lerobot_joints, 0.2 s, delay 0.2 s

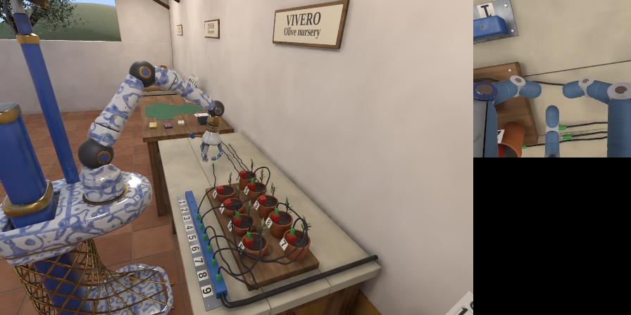R joints -28 36 -28 94 20 65 -51, 509 71 135, -17 2 -99, 71 70 -11, 30, tips 0 -23 133, 20 11 133, -19 12 133. Torso joints 525. Base. Camera 143 -928 680, 41 79 -45, 89 -45 3
{"j1.pos": -27.7, "j2.pos": 36.1, "j3.pos": -28.0, "j4.pos": 93.5, "j5.pos": 19.5, "j6.pos": 65.2, "j7.pos": -51.1, "grip.pos": 21, "thumb_x.pos": 0.0, "thumb_y.pos": -23.4, "thumb_z.pos": 132.7, "index_x.pos": 19.9, "index_y.pos": 11.5, "index_z.pos": 132.6, "middle_x.pos": -19.4, "middle_y.pos": 11.6, "middle_z.pos": 132.6, "t1.pos": 525.1, "forward.pos": 0.0, "left.pos": 0.0, "turn_left.pos": 0.0}

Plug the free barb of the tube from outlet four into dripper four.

{"j1.pos": -30.0, "j2.pos": 40.7, "j3.pos": -17.8, "j4.pos": 83.3, "j5.pos": 13.1, "j6.pos": 59.1, "j7.pos": -73.8, "grip.pos": 21, "thumb_x.pos": 0.0, "thumb_y.pos": -23.8, "thumb_z.pos": 132.4, "index_x.pos": 20.2, "index_y.pos": 11.6, "index_z.pos": 132.7, "middle_x.pos": -18.8, "middle_y.pos": 11.1, "middle_z.pos": 132.4, "t1.pos": 524.7, "forward.pos": -0.1, "left.pos": -0.1, "turn_left.pos": 0.0}
